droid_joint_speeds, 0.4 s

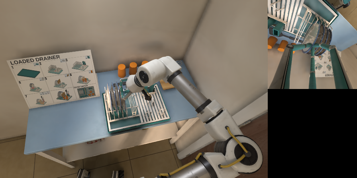R joints 123 68 -108 109 -70 69 113, 523 -193 198, 25 37 -90, -32 91 28, 0, tips 0 -8 198, 4 4 199, -5 4 199. Torso joints 306. Base. Camera 100 -231 899, 54 -2 -84, 4 -100 5

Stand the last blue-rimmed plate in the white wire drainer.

[0.00, 0.00, 0.00, 0.00, 0.00, 0.00, 0.00, 0.95, 0.000, -0.014, 0.000, 0.010, 0.006, 0.002, -0.011, 0.006, 0.002, 0.000, 0.000, 0.000, 0.000]
